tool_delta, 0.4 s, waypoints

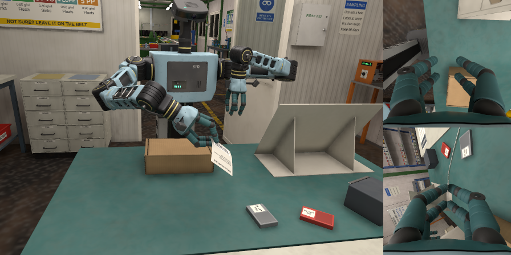R 78 296 739, 84 54 -2, -54 84 1, 0, tips 19 -5 131, 19 7 131, -19 6 130, -19 -6 130. L 186 294 1058, -3 100 2, 18 3 -98, 33, tips 19 24 131, 19 -25 131, -19 -23 131, -19 23 131. Base. Camera 1347, 1 34 94, 100 -4 0

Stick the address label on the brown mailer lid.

R392541448495493496500t500507497i500488494m500491495r500510495 L457521514504495459485t500492500i500508500m500510500r500490500 B500500500
